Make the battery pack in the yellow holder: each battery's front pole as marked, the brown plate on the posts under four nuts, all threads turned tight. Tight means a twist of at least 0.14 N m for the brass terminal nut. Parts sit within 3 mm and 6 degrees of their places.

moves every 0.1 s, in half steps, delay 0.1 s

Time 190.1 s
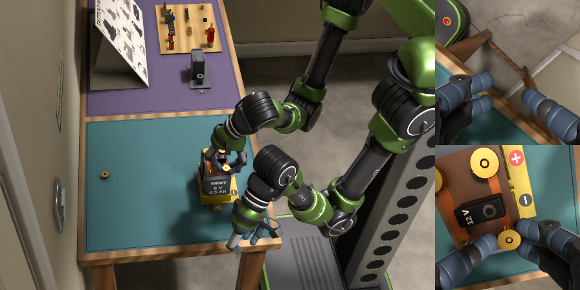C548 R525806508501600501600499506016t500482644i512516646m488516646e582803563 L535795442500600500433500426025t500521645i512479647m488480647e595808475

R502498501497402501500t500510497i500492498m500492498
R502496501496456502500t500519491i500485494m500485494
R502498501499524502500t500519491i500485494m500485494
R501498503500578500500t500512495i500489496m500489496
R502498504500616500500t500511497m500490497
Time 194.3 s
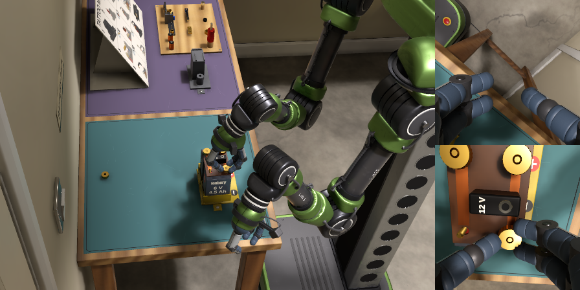C548 R525806508501600500597499523010t500486643i512514645m488512645e582805566 L535795442500600500433500426025t500521645i512479647m488480647e595808475

R501498503501574503500t500510496i500491496m500492497
R502498501501532503500t500504499i500497499m500497499
R502498501500496500500t500499500i500501500m500499499
R503498499500446500500t500498500i500503500m500500499
R503500499500402500500
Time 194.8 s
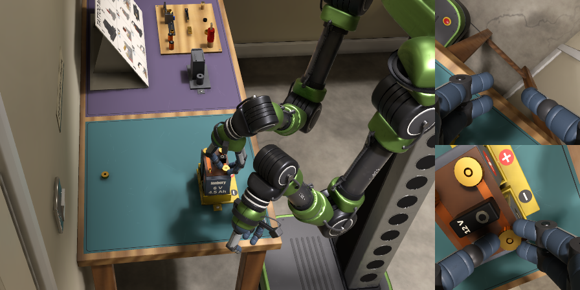C548 R525806509500600500597500476013t500484644i512514646m488515646e581802561 L535795442500600500433500426025t500521645i512479647m488480647e595808475

R503500499500370500500
R502498501499364502500t500499501m500501501
R502496501497402501500t500507498i500493498m500495499
R502496501496456502500t500516493i500486495m500487495
R501498503497524501500t500518492i500485495m500485494
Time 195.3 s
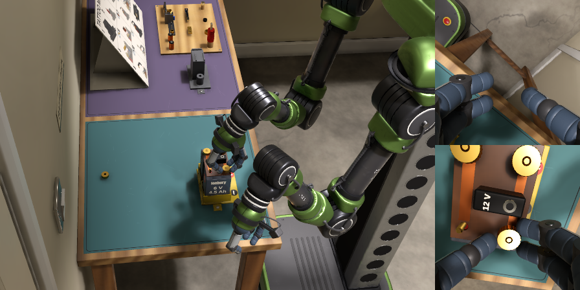C548 R526806508501600501588499548015t500483644i512515645m488514646e582805568 L535795442500600500433500426025t500521645i512479647m488480647e595808475

R501498503500578500500t500515494m500487495
R500500504500618500500t500512496i500488496m500489496
R500504504500632500500t500507498i500491497m500492497
R498504503502612501500t500508497i500490496m500491496
R499506502502578501500t500509496
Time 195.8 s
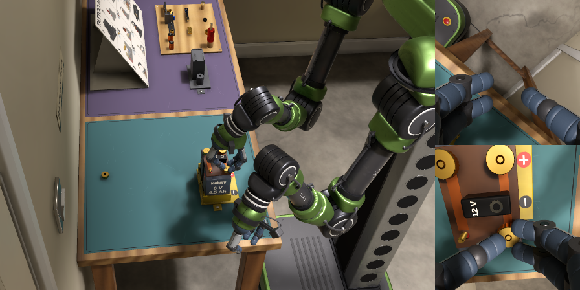C548 R526805508501600500600499506004t500490641i512511645m488511645e582804564 L535795442500600500433500426025t500521645i512479647m488480647e595808475

R499506502502544501500i500490496m500489496
hold
Rt500508497i500491496m500490496
hold
Rt500507497m500491496
